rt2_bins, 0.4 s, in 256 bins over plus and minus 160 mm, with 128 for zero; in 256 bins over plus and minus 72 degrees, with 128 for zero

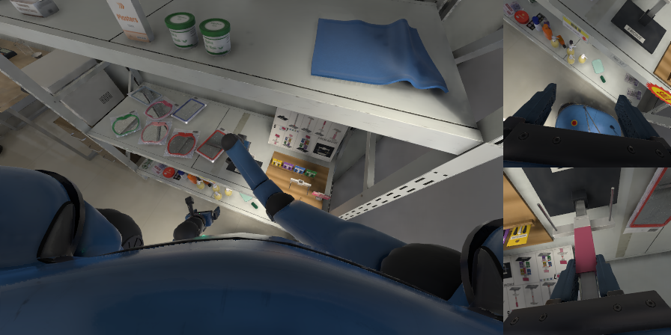R 620 100 988, 57 -16 -81, 26 96 0, 30. L 262 228 948, 53 4 -85, 20 -98 8, 94. Base. Camera 94 7 1709, 48 5 -88, 11 -99 0

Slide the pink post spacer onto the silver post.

0 128 129 128 128 128 128 127 128 128 128 128 128 128 0 128 128 128
